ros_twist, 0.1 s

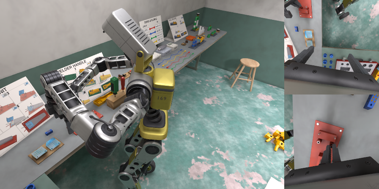R 438 44 47, 0 0 -100, 100 -4 0, 7. L 339 330 316, 0 0 -100, -77 64 0, 110. Base. Camera -3 846 883, 4 -80 -59, -99 -9 6

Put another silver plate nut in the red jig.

right_twist: {linear: {x: 0.008, y: -0.002, z: -0.004}, angular: {x: 0.00, y: 0.00, z: 0.00}}
right_gripper: {position: 0.004}
left_twist: {linear: {x: 0.000, y: 0.000, z: 0.000}, angular: {x: 0.00, y: 0.00, z: 0.00}}
left_gripper: {position: 0.110}
cmd_vel: {linear: {x: 0.000, y: 0.000}, angular: {z: 0.00}}
